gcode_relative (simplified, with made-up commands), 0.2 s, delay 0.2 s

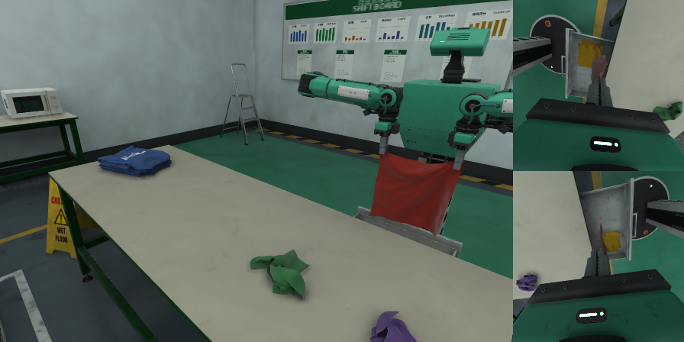R 408 -108 1101, 0 2 -100, -100 1 0, 2. L 405 147 1103, -1 1 -100, 100 1 -1, 2. Base. Camera 1563 297 1459, -67 -64 -37, -69 72 0

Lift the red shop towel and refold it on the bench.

T1 G91 G1 X-0.3 Y0.1 Z-0.3 A-0.2 B0.0 C0.0 S5.3
T2 G91 G1 X0.0 Y-0.4 Z-0.2 A0.0 B0.0 C0.0 S0.3
